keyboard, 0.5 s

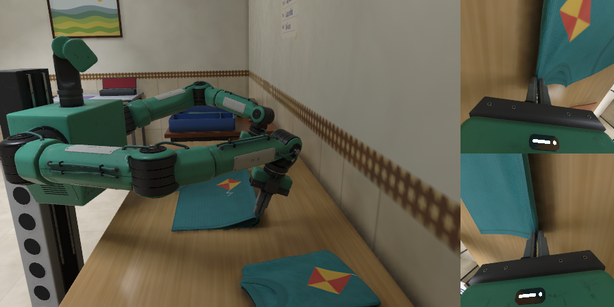R 74 450 903, -34 94 -1, 94 34 4, 5. L 53 450 1336, -34 94 -2, -94 -34 -4, 3. Base. Camera 497, -1 29 96, 100 2 0

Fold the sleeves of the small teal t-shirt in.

R> d28 f19 w1 j3 z2 L> d29 f20 w1 k1 j4 x3
